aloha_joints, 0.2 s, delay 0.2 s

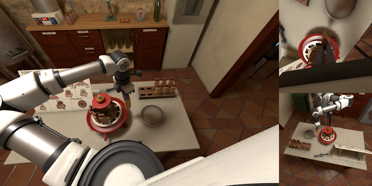R joints -55 103 85 129 77 86 -5, 601 -69 230, 1 1 -100, -93 -36 -1, 9. Torso joints 687. Base. Camera 242 -25 693, 60 -21 -77, -33 -95 0
[-0.961, 1.791, 1.477, 2.258, 1.352, 1.505, -0.095, 0.08, 0.687, 0.000, 0.000, 0.000]

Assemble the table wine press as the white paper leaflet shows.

[-1.300, 1.759, 1.431, 2.403, 1.348, 1.531, 0.092, 0.00, 0.687, 0.000, 0.000, 0.000]
